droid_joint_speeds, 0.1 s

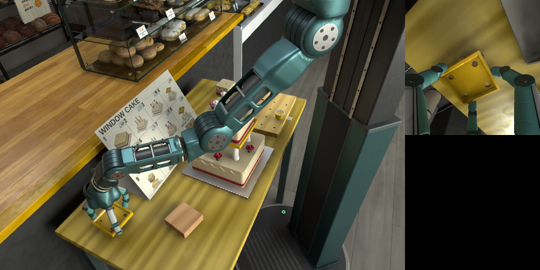R joints 0 42 50 -15 -54 -157, 662 -27 16, 0 0 -100, -95 33 0, 93, tips 0 -63 153, 40 23 152, -48 28 152. Torso joints 677. Base. Camera 497 574 782, -18 -74 -65, -95 29 -7

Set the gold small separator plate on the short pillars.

[0.00, -0.02, 0.18, 0.03, -0.15, -0.05, 0.47, 0.000, 0.000, 0.000, 0.000, 0.000, 0.000, 0.000, 0.000, 0.000, 0.000, 0.000, 0.000, 0.00]
